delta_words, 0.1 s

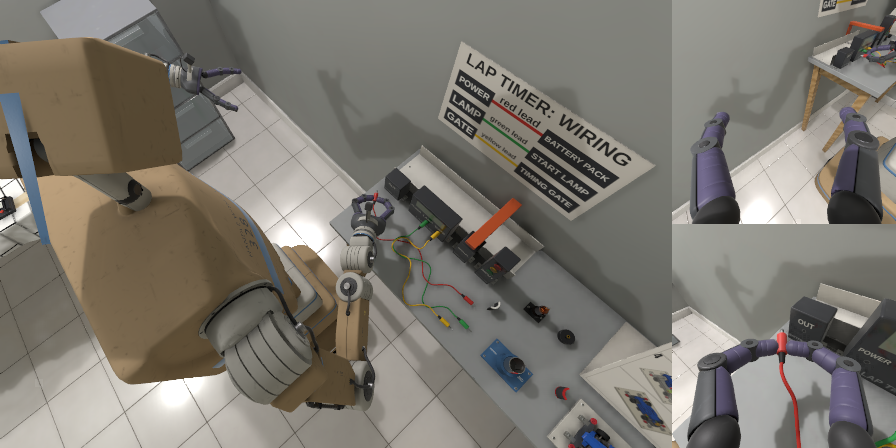R 45 840 422, 25 37 89, 96 1 -27, 6, tips 0 -13 130, 0 9 130. L -369 720 744, 91 41 4, 6 -2 -100, 126, tips 0 75 146, 0 -74 147. Base. Camera 917, -8 92 38, 100 9 0

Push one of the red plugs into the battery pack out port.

R right 3 down 7 away 3 cw 10 tipright 1 close 6t500518487i500475481 L right 0 tipaway 0 B500500500
